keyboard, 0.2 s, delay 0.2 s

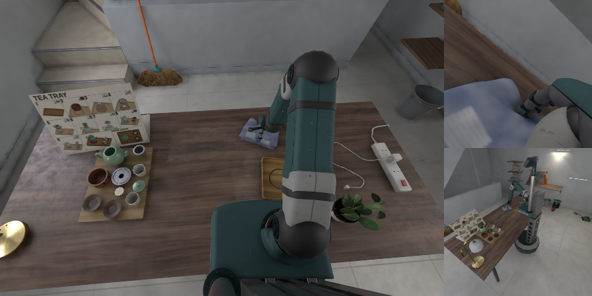R 201 823 582, -1 100 -1, 9 1 100, 93, tips 16 -7 123, 20 96 126, 4 106 125. Base. Head 0 60. Camera 848, 0 87 50, 100 0 0

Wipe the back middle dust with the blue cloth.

> a23 r2 s11 i2 q2 x1 middle -1 1 0
